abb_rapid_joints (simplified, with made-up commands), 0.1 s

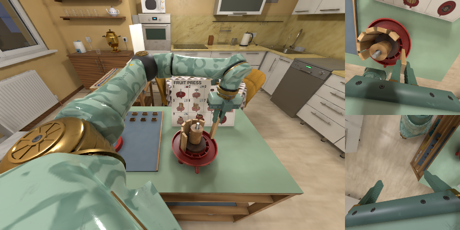R joints 132 59 -94 115 -112 133 -170, 390 -271 378, 0 0 -100, 0 100 0, 110. L joints 109 43 -97 96 -118 110 67, 516 222 231, -1 1 -100, 76 -65 -1, 11. Torso joints 308. Base. Head 50 40. Camera 133 65 563, 49 59 -64, 76 -64 0
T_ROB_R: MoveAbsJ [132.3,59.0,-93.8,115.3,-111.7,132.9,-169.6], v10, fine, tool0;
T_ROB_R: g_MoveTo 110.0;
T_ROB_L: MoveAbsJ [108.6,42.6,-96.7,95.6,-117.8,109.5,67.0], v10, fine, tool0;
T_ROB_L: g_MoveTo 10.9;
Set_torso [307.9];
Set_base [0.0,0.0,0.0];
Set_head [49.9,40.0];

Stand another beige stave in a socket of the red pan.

T_ROB_R: MoveAbsJ [132.3,59.0,-93.7,115.3,-111.6,132.9,-169.5], v10, fine, tool0;
T_ROB_L: MoveAbsJ [105.1,41.5,-96.5,95.4,-118.8,106.0,68.2], v200, fine, tool0;
T_ROB_L: g_MoveTo 0.0;
Set_base [0.1,0.0,0.0];
